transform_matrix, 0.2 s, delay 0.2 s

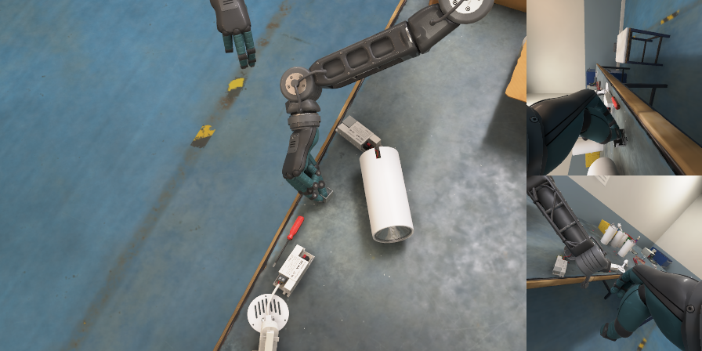R 422 -27 167, 14 11 -98, 78 60 18, 59, tips 15 10 124, 24 83 125, 7 84 125, -10 40 66. L 602 217 26, 26 72 -64, -96 27 -8, 0, tips 15 -42 125, 16 -54 125, 7 -45 63, -10 -43 56. Base. Camera 1242 498 1352, -42 -27 -87, -42 90 -8
right matrix: -0.605 0.783 0.142 0.422 0.796 0.595 0.109 -0.027 0.000 0.179 -0.984 0.167; gripper: 0.059; thumb: 0.015 0.010 0.124; index: 0.024 0.083 0.125; middle: 0.007 0.084 0.125; ring: -0.010 0.040 0.066
left matrix: -0.118 -0.959 0.256 0.602 -0.637 0.271 0.722 0.217 -0.762 -0.078 -0.643 0.026; gripper: 0.000; thumb: 0.015 -0.042 0.125; index: 0.016 -0.054 0.125; middle: 0.007 -0.045 0.063; ring: -0.010 -0.043 0.056
base: 0.000 0.000 0.000

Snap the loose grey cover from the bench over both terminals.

right matrix: -0.605 0.783 0.143 0.422 0.796 0.595 0.109 -0.027 0.000 0.179 -0.984 0.167; thumb: 0.015 0.009 0.124; index: 0.024 0.084 0.125
left matrix: -0.118 -0.959 0.256 0.602 -0.637 0.271 0.721 0.218 -0.761 -0.078 -0.644 0.020; thumb: 0.017 -0.051 0.122; index: 0.017 -0.046 0.122; middle: 0.007 -0.045 0.062; ring: -0.010 -0.042 0.056
